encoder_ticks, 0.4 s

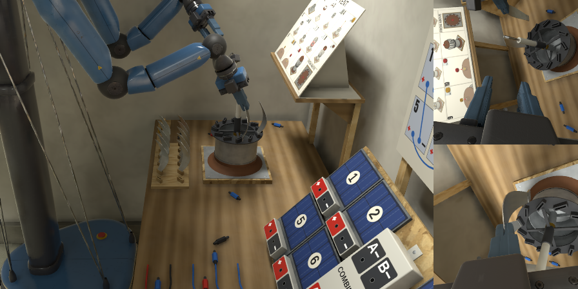R joints -11 22 93 -5 -86 114, 652 -121 307, 48 1 -88, -85 24 -47, 0. L joints 12 14 120 47 -98 -122, 567 158 448, 52 -62 -59, -48 36 -80, 38. Torso joints 804. Base. Camera 451 -1423 893, 8 87 -49, 100 -6 4
1920,2295,3104,1994,1068,3344,0,2188,2213,3408,2579,932,656,38,804,0,0,2048

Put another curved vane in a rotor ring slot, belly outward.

1857,2370,2976,1936,1114,3454,0,2188,2213,3408,2579,932,656,38,804,0,0,2048
